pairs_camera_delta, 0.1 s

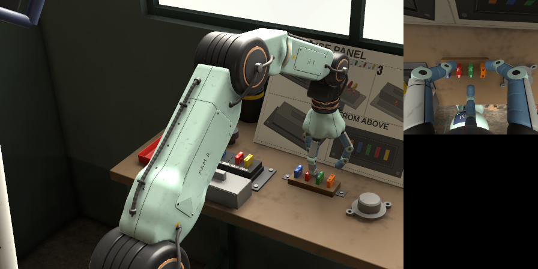R 285 69 1424, 6 86 50, 44 43 -79, 60, tips 0 -38 146, 33 19 146, -33 19 146. Base. Camera 866, -6 -86 -51

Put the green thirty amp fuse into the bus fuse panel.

position x=+1 y=+13 z=+9 rotation rx=+0.0 ry=-0.4 rz=-0.3 grip=-1 thumb thumb_x=+0 thumb_y=+0 thumb_z=+0 index index_x=+0 index_y=+0 index_z=+0 middle middle_x=+1 middle_y=+0 middle_z=+0
